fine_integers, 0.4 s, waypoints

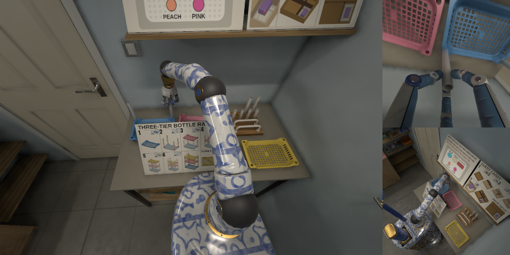R 684 169 176, 17 6 -98, 39 91 12, 16, tips 0 -16 146, 16 9 147, -12 7 147. Base. Camera 13 140 788, 59 -9 -80, -15 -99 0
68421,16940,17648,6048,29188,1395,1616,0,-1588,14633,1590,937,14655,-1184,727,14667,0,0,0

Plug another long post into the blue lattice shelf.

68429,16940,17626,6047,29186,1391,3245,0,-2482,14646,2335,1359,14665,-2113,1200,14673,1,3,0
